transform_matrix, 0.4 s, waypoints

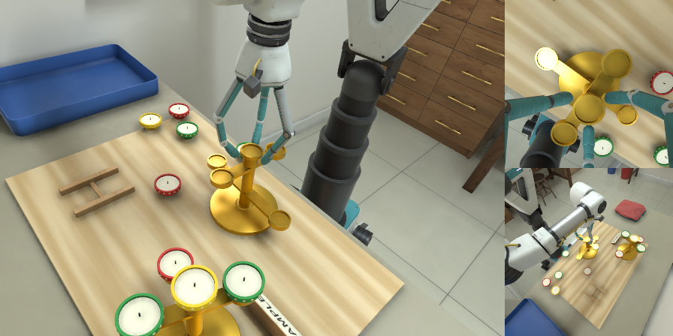R 457 -22 165, 0 0 -100, -9 -100 0, 46, tips 0 -30 199, 25 15 199, -25 14 199. Base. Camera 876 246 572, -63 -39 -67, -61 79 11
matrix: 0.996 -0.094 -0.002 0.457 -0.094 -0.996 0.001 -0.022 -0.002 -0.001 -1.000 0.165; gripper: 0.046; thumb: 0.000 -0.030 0.199; index: 0.025 0.015 0.199; middle: -0.025 0.014 0.199
base: 0.000 0.000 0.000

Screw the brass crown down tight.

matrix: 0.561 0.828 -0.001 0.456 0.828 -0.561 0.002 -0.021 0.001 -0.002 -1.000 0.165; index: 0.025 0.014 0.199
